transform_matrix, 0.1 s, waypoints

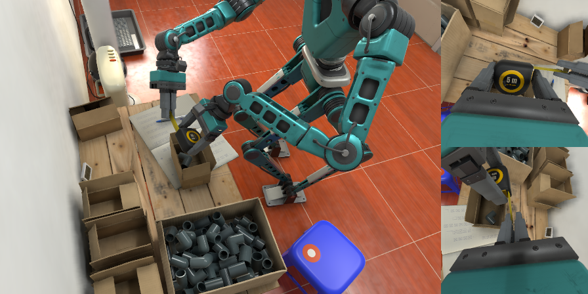R 558 164 213, 9 73 -68, 83 32 46, 9. L 508 246 195, 62 8 -78, 26 -96 12, 76. Camera 570 789 918, -17 -56 -81, -98 17 9
right matrix: -0.552 0.829 0.091 0.558 0.602 0.321 0.731 0.164 0.577 0.458 -0.676 0.213; gripper: 0.009
left matrix: 0.739 0.263 0.619 0.508 0.277 -0.958 0.076 0.246 0.613 0.115 -0.781 0.195; gripper: 0.076

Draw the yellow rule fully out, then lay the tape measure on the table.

right matrix: -0.551 0.829 0.091 0.558 0.596 0.315 0.739 0.164 0.584 0.462 -0.668 0.214; gripper: 0.000
left matrix: 0.742 0.257 0.620 0.506 0.268 -0.960 0.076 0.246 0.615 0.110 -0.781 0.195; gripper: 0.073
